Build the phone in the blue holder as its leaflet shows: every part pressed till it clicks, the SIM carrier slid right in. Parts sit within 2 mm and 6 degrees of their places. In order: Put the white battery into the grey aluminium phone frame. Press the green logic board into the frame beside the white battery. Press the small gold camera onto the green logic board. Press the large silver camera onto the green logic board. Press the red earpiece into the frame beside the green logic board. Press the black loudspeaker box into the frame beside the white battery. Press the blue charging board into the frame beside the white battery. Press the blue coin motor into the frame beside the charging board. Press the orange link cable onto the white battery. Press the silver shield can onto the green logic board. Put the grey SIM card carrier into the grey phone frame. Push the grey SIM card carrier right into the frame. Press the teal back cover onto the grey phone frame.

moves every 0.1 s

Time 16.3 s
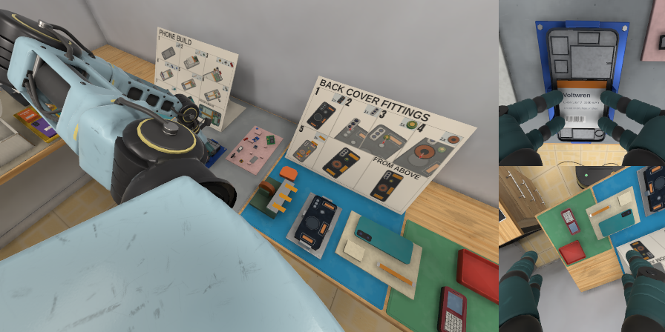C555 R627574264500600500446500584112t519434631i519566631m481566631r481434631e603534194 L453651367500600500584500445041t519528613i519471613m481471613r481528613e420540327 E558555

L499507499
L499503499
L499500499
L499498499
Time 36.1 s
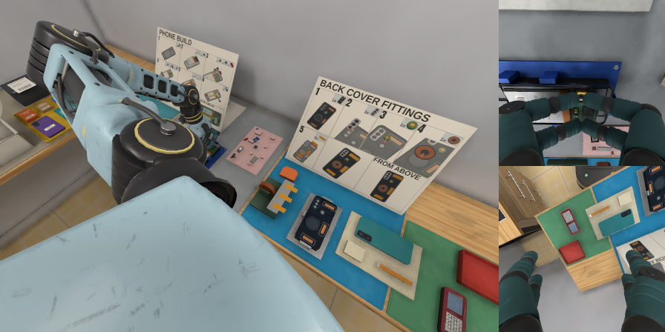C555 R627574264500600500446500584112t519434631i519566631m481566631r481434631e603534193 L460651377518598489554500584003t519508608i519490607m481493608r481507608e425546334 E558555

Lt500497499m500503498
Lt500497500r500497498
L500505498
L499501499
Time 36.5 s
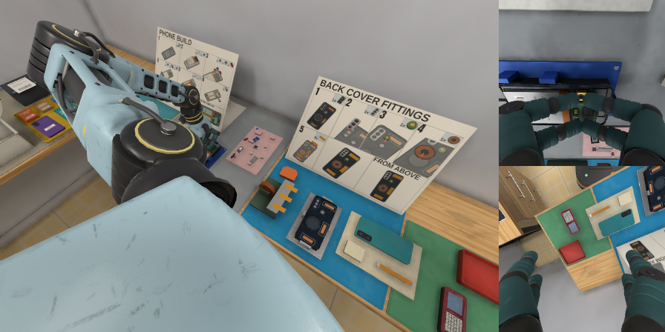C555 R627574264500600500446500584112t519434631i519566631m481566631r481434631e603534193 L460651377517598489554500584003t519508607i519490607m481494608r481506608e425546334 E558555

L499499499
L499497499
hold
hold
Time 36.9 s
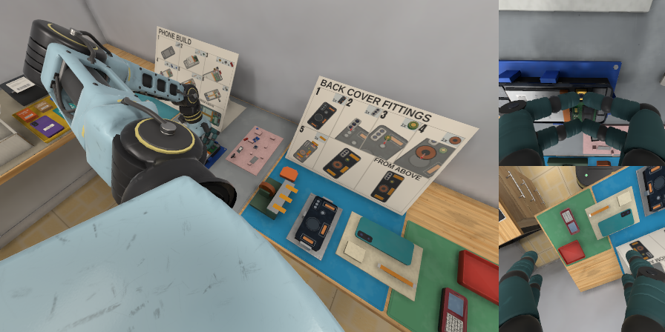C555 R627574263500600500446500584112t519434631i519566631m481566631r481434631e603534192 L460651376518598488555500584002t519508609i519490609m481494608r481506608e425545332 E558555

Li500506497
Li500505497m500502499r500498499
Li500504498m500501500r500499500
Lt500498499i500503499
Lt500499500i500501500m500500499r500500499
Lt500501500i500499500m500499499r500501499
Lt500504500i500496500m500497500r500503500
